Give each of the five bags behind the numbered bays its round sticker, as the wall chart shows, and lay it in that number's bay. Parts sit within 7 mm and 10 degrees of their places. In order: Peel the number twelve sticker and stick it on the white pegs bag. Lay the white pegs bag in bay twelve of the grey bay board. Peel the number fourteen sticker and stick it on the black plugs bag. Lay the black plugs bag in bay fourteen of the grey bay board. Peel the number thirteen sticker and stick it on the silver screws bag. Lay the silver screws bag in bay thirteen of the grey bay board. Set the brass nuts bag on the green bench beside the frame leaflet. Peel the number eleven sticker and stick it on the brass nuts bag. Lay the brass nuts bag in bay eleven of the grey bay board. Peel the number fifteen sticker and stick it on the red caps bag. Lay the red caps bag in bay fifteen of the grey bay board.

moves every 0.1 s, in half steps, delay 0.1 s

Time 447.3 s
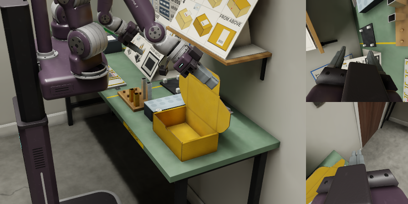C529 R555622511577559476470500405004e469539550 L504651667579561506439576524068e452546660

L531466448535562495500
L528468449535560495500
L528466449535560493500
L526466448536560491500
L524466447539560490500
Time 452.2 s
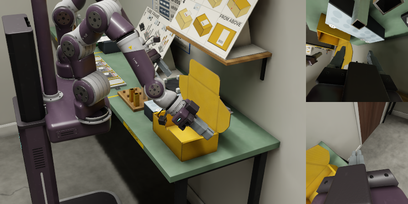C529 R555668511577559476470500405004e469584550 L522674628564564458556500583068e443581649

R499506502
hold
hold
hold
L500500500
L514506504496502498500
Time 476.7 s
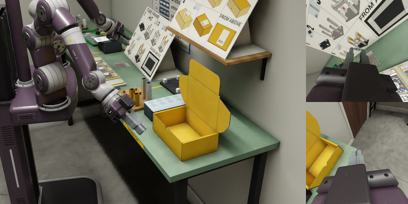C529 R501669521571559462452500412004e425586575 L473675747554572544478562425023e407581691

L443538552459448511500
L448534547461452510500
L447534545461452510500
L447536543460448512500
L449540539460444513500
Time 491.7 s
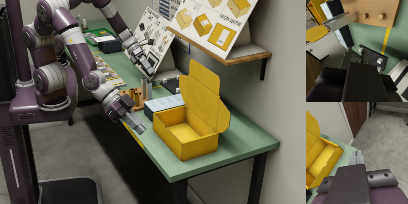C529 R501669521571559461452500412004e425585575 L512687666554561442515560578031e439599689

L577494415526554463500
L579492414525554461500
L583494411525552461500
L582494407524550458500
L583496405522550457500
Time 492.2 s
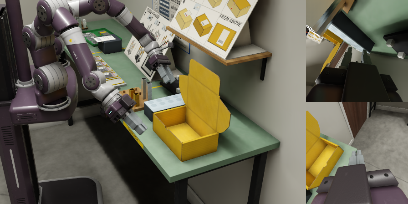C529 R501669521571559461452500412004e425585575 L533686643543560432568528568031e454611680

L574498412517542464500
L562502424514532471500
L540502445508520482500
L523504466502510490500
L511502483
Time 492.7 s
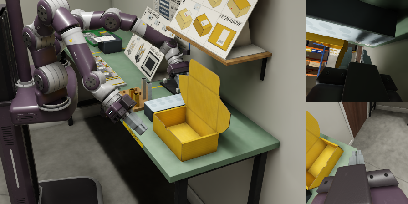C529 R501669521571559461452500412004e424585575 L548686623536559428589501545031e464625671

L506500492499502497500
hold
hold
L497498501
hold
hold
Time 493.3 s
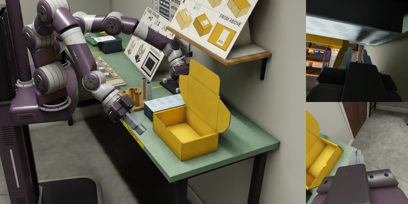C529 R501669521571559461452500412004e425585575 L550687621536559427590500544031e465626671

hold
hold
L497498503
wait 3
L500508496
L502518490499500502500
L507522483
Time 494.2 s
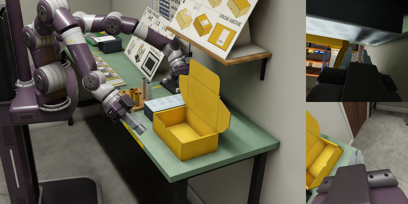C529 R501669521571559461452500412004e425585575 L550688620536559427590500544031e466628670

L511520479
L508518480
L504514486
L500510494
L500508500
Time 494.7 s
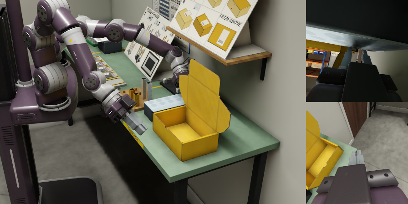C529 R501669521571559462452500412004e424585575 L552693616535559427590501544031e468634668

hold
hold
L497506503502500501490
L497506503
hold
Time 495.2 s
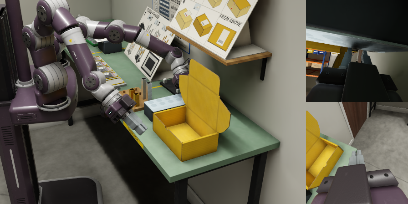C529 R501669521571559462452500412004e425585575 L552694615536558427590500544023e468634668

hold
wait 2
L498498506
L494490508
L490478520
L482468532
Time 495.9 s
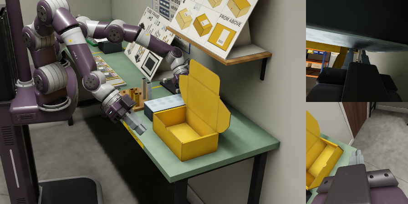C529 R501669521571559462452500412004e424585575 L552693616535559427590501544023e467632668

L474464541496494500500
L467460547491488501500
L452460562481472503500
L435460577470458505500
L426462588464448504500
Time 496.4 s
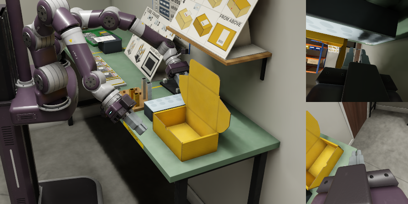C529 R501669521571559462452500412004e425585575 L543683629546552428582506557023e455615676

L423466591461444505500
L424470589460442507500
L426470588460442507500
L427472586461442505500
Re500502500 L425472586459442505500e426464506
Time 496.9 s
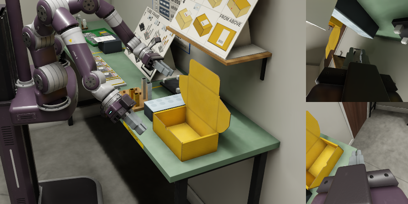C529 R501669521571559462452500412004e425585575 L524674652578531445544535583023e431603682

L425472586459442505500
L429472587459442505500
L429474587458442506500
L427474586458440506500
L427474586461440505500
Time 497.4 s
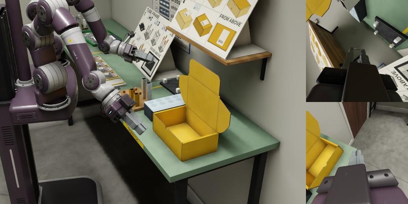C529 R501669521571559461452500412004e425586575 L505667675596522482499567574023e415593682

L429478587461440505500
L429482587459440505500
L433494583462444503500
L455530557475460503500
L479564528488478502500
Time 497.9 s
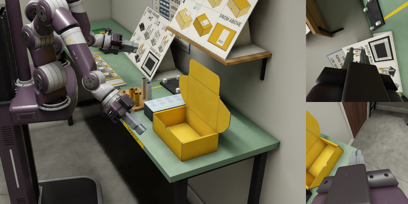C529 R501669521571559461452500412004e425586575 L487664696594527522466586538023e409584681

L494568510
L498548504
L497524501
hold
hold
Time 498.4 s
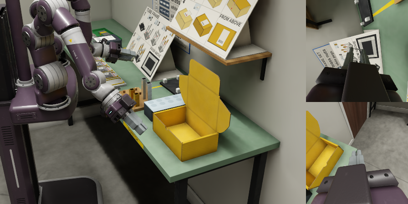C529 R501669521571559461452500412004e425586575 L486676698592528527464587534023e420592682

hold
hold
hold
L502500501
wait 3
B499504500
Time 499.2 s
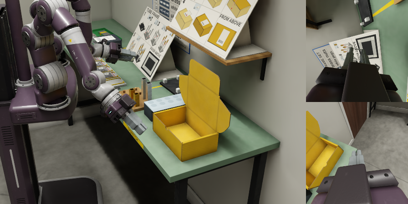C529 R501669521571559461452500412004e425586575 L486676698592528527464587534023e420592681

B496515500
B492529500
B488543500
B486552500
B485555500
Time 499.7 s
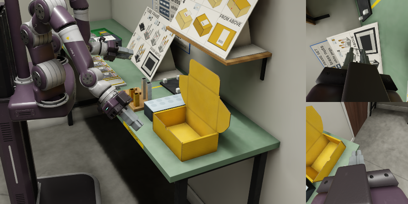C529 R495669534571559462452500412004e416585591 L480676711592528527464587534023e413592697

B486552500
B488544499
B492532499
B496516500
hold
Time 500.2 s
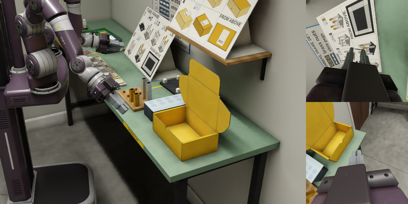C529 R483668556571559461452500412004e408586610 L469676733592528526464587533023e403592716

hold
hold
hold
hold
hold
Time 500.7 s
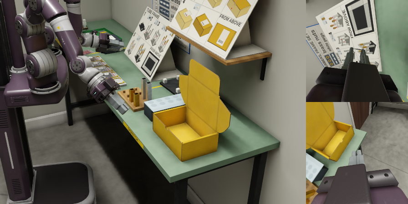C529 R484669555571559461452500412004e408586609 L469676732592528527464587534023e404592715

hold
L494506510492494503500e503494503
Re503500499 L484514522484488508500e507488509
L474520537475482513500
L465528546465474516500
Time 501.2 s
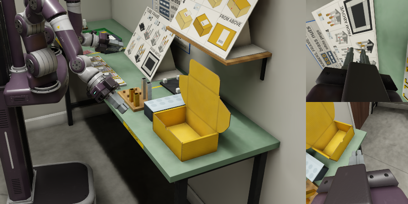C529 R484669555571559461452500412004e408585609 L467678735589534529459588524023e404590717

L457532556457466519500
L449532561455460520500
L441530562455456520500
L440528560455454520500
L437526558455450520500
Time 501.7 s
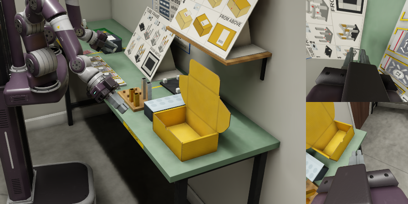C529 R484669555571559461452500412004e408585609 L455687750570561537445579474023e397584722

L433522557457450519500
L433518552460450518500
L433514550462448519500
L432512549464448518500
L432510548467448517500
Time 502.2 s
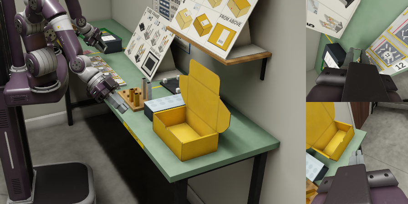C529 R484669555571559461452500412004e408585609 L438692764541584534457551426023e391580726

L434510548469448517500
L435510551470446515500
L436510555470446514500
L437510558473446513500
L441510562475444513500
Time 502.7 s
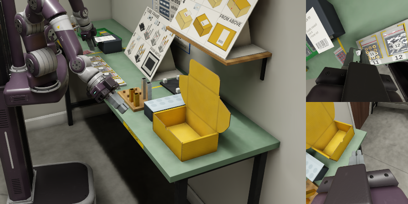C529 R484669555571559461452500412004e408585609 L421695777516596521495522403023e391580736

L449510565476444511500
L458508574479442509500
L468508577482442506500
L475506574485448505500
L485504563490458504500
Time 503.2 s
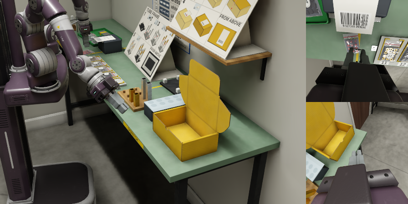C529 R484669555571559461452500412004e408585609 L409698795502600505544503410023e392587753

L491502546495472502500
L495502526497484501500
L498500514500490500500
L499498508500494500500
L500498504
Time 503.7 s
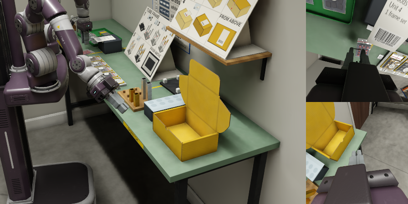C529 R484669555571559461452500412004e408585609 L407698804500600500561500421023e392590759

hold
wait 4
L499498497
hold
hold
hold
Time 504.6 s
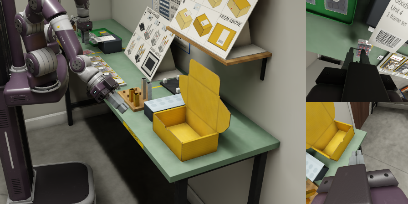C529 R484669555571559461452500412004e408585609 L407698805500600500561500421023e392590759

Re493508506 L485510468502498501500e492502477
L473524439e487496469
L476526438
L488522456
L496522474
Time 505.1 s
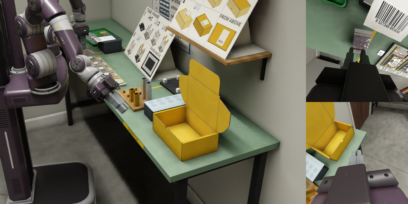C529 R484669555571559461452500412004e407586610 L403704794500600501562501421023e391590754

L499516487
L499510493
L499506497500498500509
hold
hold
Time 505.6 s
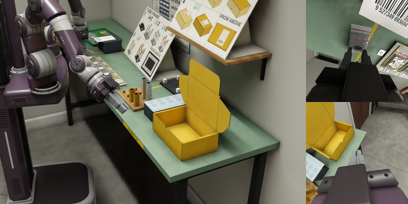C529 R484669555571559461452500412004e407586610 L403707792500600501563501422032e391591755

hold
L500498500
L505492504
L508488506500502500497
L507490505
hold
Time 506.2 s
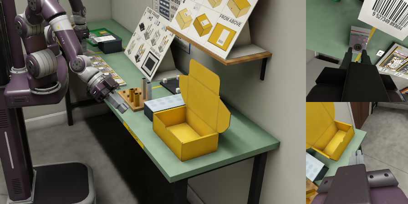C529 R484669555571559461452500412004e407586610 L404705793500600501562501421029e392590755

hold
hold
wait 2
L508500506500498500477
L517502511
L513508510498500499500
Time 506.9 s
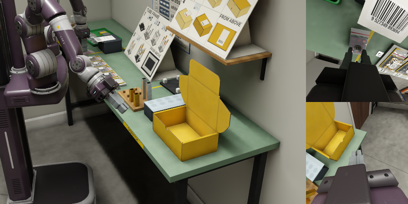C529 R484669555571559461452500412004e407586610 L406705794500600501563501422029e393591756

L503512503
L500512500
L499510497
hold
L499508497500500500500
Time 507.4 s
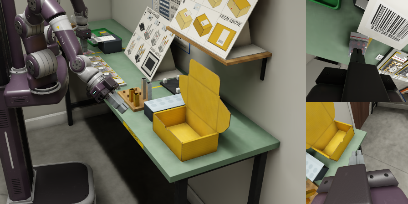C529 R484669555571559461452500412004e407586610 L407707795500600500562500422003e393592757

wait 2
L499498497
L499486497501500498500
L501478498510500496500
L501476498525502491500
L501480498538506488500
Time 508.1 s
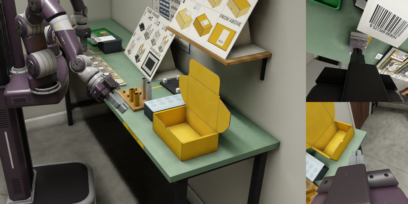C529 R484669555571559461452500412004e407586610 L407704795502600506562503422002e391589752

L502480501548508483522
L501482503554514484500
L500482504556518486532e488492467
L504484506547516481500e488502488
L508486508536512472517e484510508
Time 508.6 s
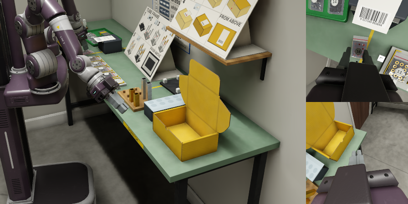C529 R484669555571559461452500412004e407586610 L407700795519586547555530422052e387586743

L508488506516506461500e473512523
L507490505499502452500
L505494504488500452500
L506498502483500458500
L504504502487502473500
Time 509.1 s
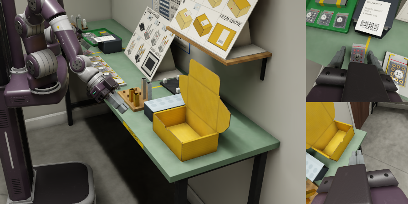C529 R484669555571559461452500412004e407586610 L409697796550570551562512422068e378589752

L502508501494502484500
L500506500495500491500
L500504500496500494500
hold
hold
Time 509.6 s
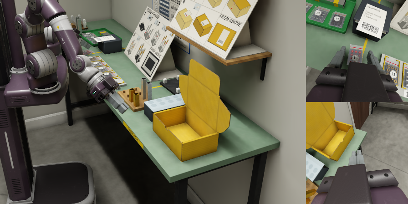C529 R484669555571559461452500412004e407586610 L409699796558567546562499421068e376592757

hold
L503508499
L504518500502498501500
L504526502
L501528503
